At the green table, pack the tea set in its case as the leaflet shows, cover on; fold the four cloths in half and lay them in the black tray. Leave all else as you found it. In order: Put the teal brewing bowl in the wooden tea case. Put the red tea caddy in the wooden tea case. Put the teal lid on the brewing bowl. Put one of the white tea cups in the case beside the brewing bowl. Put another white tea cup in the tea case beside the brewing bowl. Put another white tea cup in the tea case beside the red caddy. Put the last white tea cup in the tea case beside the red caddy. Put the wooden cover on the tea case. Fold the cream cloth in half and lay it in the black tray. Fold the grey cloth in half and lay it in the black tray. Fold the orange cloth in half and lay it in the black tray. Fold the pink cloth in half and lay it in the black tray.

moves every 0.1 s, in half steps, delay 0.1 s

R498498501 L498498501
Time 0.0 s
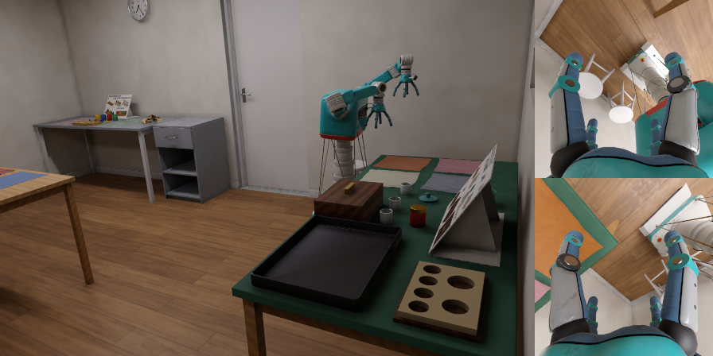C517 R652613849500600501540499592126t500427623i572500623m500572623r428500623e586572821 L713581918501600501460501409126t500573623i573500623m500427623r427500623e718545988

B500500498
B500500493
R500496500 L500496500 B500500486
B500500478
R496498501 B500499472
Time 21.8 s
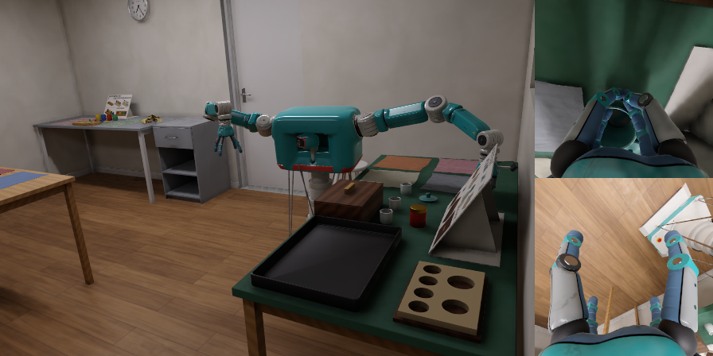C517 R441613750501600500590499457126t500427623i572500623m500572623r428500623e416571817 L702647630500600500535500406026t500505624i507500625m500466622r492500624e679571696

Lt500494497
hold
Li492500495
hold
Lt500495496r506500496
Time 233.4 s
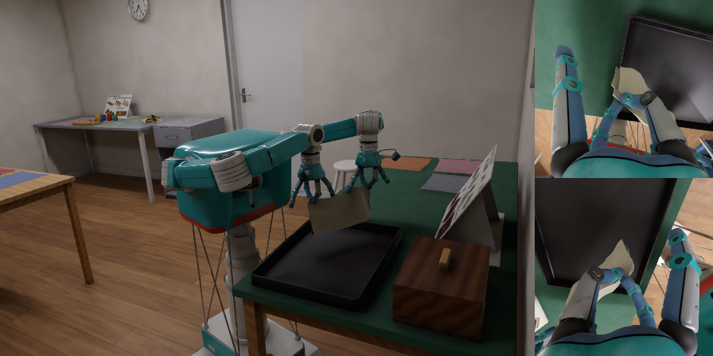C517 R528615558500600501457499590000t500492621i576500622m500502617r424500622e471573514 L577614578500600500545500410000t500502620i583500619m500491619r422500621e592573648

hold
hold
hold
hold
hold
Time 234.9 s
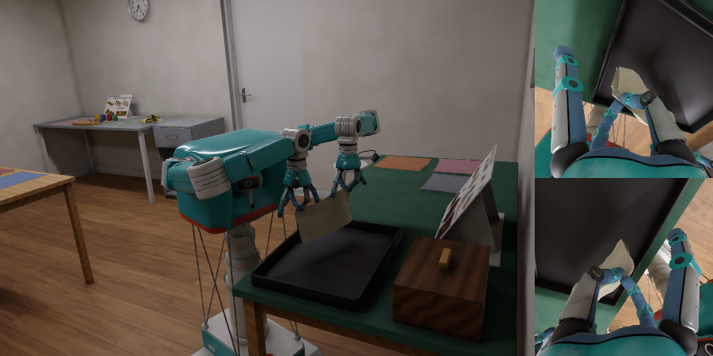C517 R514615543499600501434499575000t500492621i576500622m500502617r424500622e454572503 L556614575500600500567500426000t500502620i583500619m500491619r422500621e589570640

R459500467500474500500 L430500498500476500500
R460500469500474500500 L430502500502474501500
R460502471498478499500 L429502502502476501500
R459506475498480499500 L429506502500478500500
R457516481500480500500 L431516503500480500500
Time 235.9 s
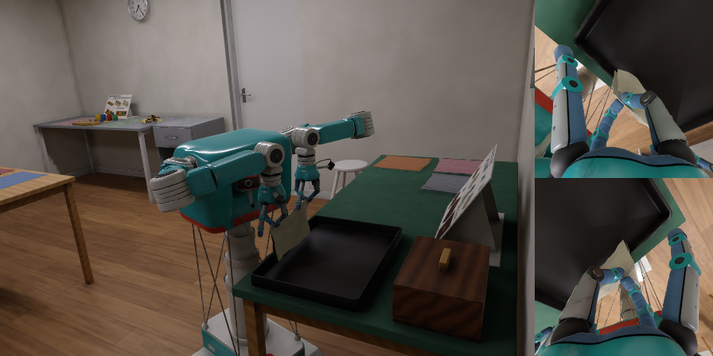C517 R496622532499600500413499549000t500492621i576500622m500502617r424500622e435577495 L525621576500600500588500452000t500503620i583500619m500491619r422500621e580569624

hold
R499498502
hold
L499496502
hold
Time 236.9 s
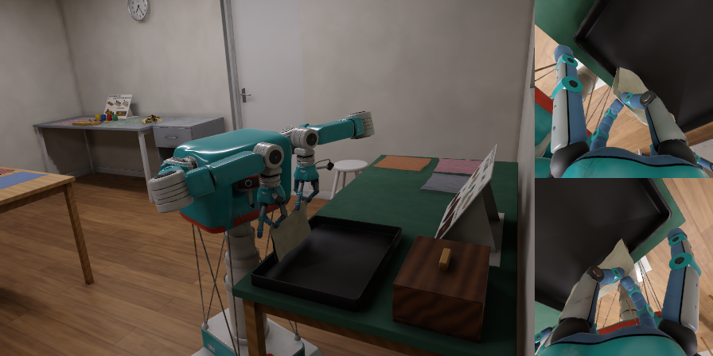C517 R496622531499600500413499549000t500492621i576500622m500502617r424500622e434578495 L525621576500600500588500452000t500503620i583500619m500491619r422500621e580569623

hold
hold
R499506502 L499506502
R502518501 L502518501
R505526497501500502500 L507526498501498502500
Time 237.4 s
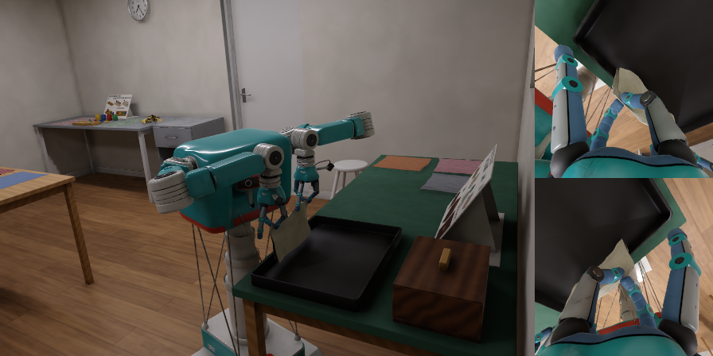C517 R496624531499600500413499549000t500492621i576500622m500502617r424500622e434579494 L525623576500600500588500452000t500503620i583500619m500491619r422500621e580570623

R510530492503500505500 L512530493501498504500
R518528488503500505500 L517528490502500507500
R524524488504500507500 L524526488504500509500
R526522486504500509500 L526524486504500509500
R526522486504500509500 L526522486504500507500
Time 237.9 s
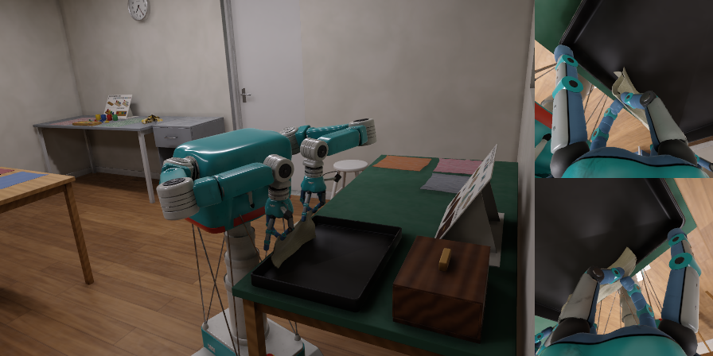C517 R501631529494600504413493549000t500492621i576500622m500502617r424500622e438583495 L530631573494600503588507452000t500503620i583500619m500491619r422500621e582576625

R524522486506500508500 L526522486506500510500
R522524485506500508500m500471471 L524524486506500510500
R524524486506498510500 L524524488506500510500
R524524486504498509500 L524524488506500510500
R524522488504500509500 L526524486504500509500
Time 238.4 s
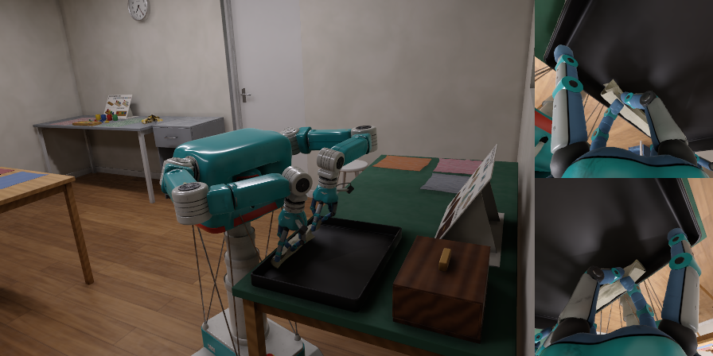C517 R508639524484598509414482548000t500492621i576500622m500502617r424500622e446588497 L536638569485598509586518453000t500503620i583500619m500491619r422500621e584583626

R524522486506502510500 L526524486504500509500
R524522486506500510500 L526524486506500510500
R524522486506500510500 L524524488506500510500
R524522486506500510500 L524524488504500509500
R524522488504500509500 L526524488504500509500
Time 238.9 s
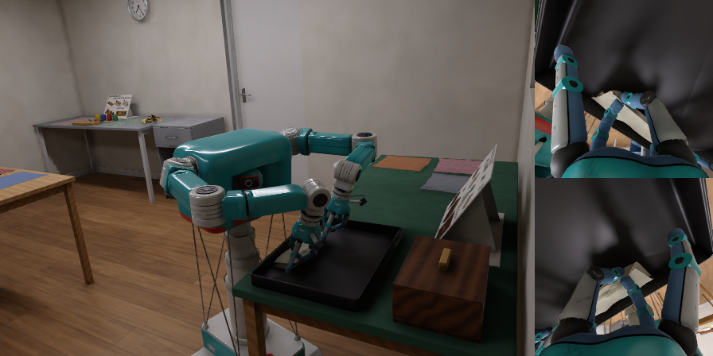C517 R515646520474595515417470547000t500492621i576500622m500502617r424500622e457593502 L544647565475596514584529454000t500503620i583500619m500491619r422500621e584591625

R520518489502500507500 L521518489504500509500
R513512491503500505500 L514510493502500507500
L505504497501500502500
R500498500499500502500
hold
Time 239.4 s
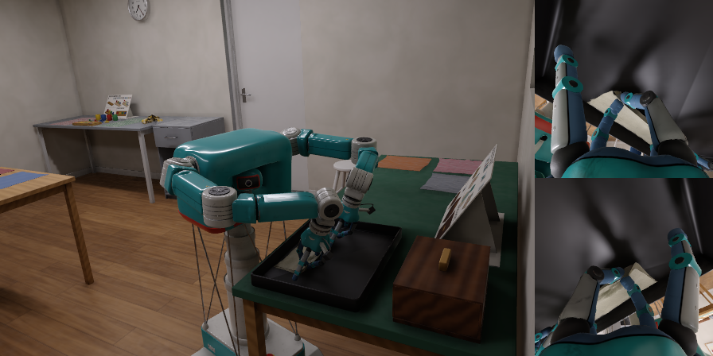C517 R519650518470594518418465546000t500492621i576500622m500502617r424500622e462594506 L547650563470594517582535455000t500503620i583500619m500491619r422500621e583594624

hold
R500496500t500527477m500471472 L502496501t500476478m500532471
R502496499t500516488i505500498m500483486r495500498 L502494501t500488489i504500497m500521484r495500497
R502494499t500490499i513500493m500512502r486500492 L502494501t500514501i507500495m500494500r490500494
Rt500473502i515500491m500535506r484500491 L502494499t500533503i512500491m500472504r484500489
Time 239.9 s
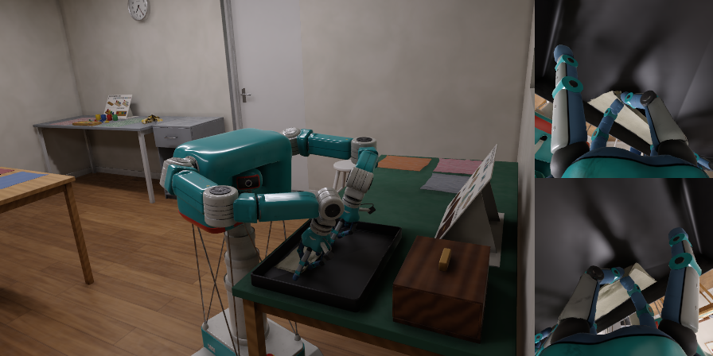C517 R519649518469594517419465546000t500490621i581500620m500502616r419500619e463594506 L548650563470594517582534455000t500506620i584500618m500492618r418500619e583593624

R502494501t500468502m500541507r486500491 L502494499t500533503m500466505
Rt500477502i508500494m500530504r490500492 Lt500525502m500473504r491500493
R502496501t500491500i507500494m500514501 L502496501m500488501
R502492499m500504500 L502492499t500504500i503500497
R507476498r498500498e507480504 L505476497i502500498
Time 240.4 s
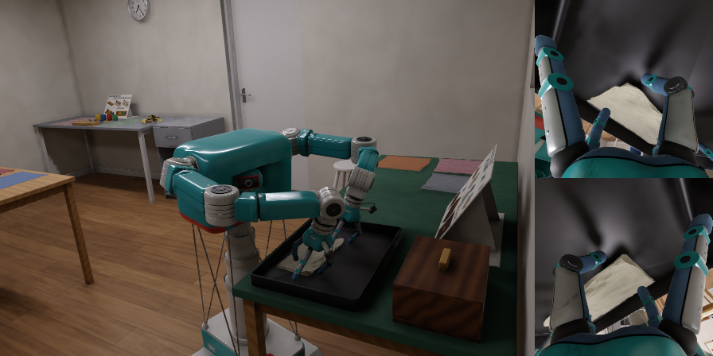C517 R520649517469594517419465546066t500460623i595500610m500540623r406500611e464594507 L549649562470594517582534455066t500540623i595500610m500461623r405500610e583593624

R509460496e511464505 L507458496
R510444494497502495500r498500498e506458502 L512444495497502497500i503500498
R508436494496506493500 L515436491494506492500
R501440496491510487500 L513440489491512487500i501500499
R494454498488514482500r498500498 L513454491490516483500
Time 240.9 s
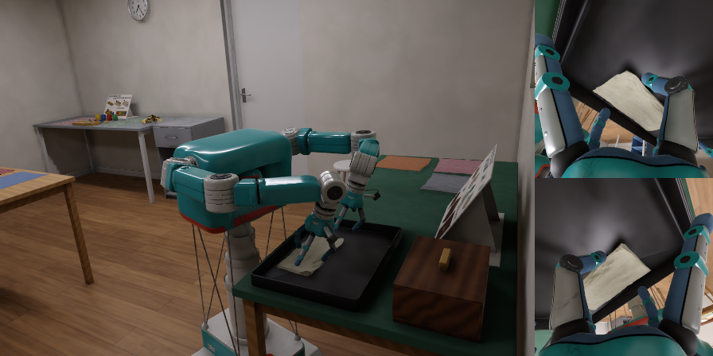C517 R522635516475596515419471551066t500460623i595500610m500540623r407500611e463583506 L553635560476596514582528450066t500540623i596500608m500461623r405500610e583585623

R492462500487516480500 L509460488486518482500
R487466503484518481500r498500498 L507464487484518481500
R481470503484518481500r498500498 L507472489487518480500
R476478504486516482500r496500496 L505478489487516480500
R476488504489512485500 L503486490489512485500
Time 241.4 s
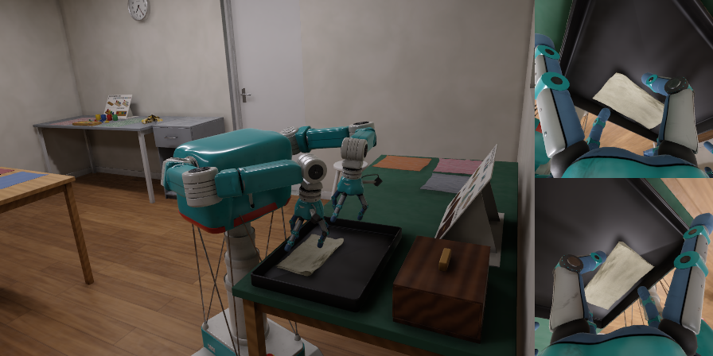C517 R520628516493600504424492565066t500460623i595500610m500540623r409500613e453578501 L556628556494600505576508435066t500540623i596500609m500461623r405500610e582578623

R482494506492508490500 L502492494492510490500
R491496504497504495500 L499496496495506495500
hold
R498498501500500500500
L499498502
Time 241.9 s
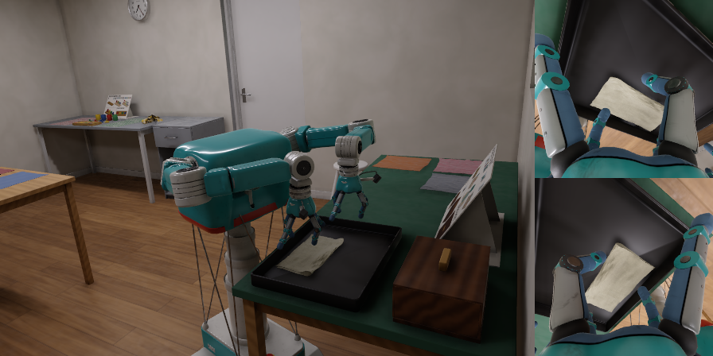C517 R517627516500600500428500569066t500460623i595500610m500540623r408500612e446577498 L556626554500600500572500431066t500540623i596500609m500461623r405500610e581576623

hold
hold
B500500501
B500500505
B500500511
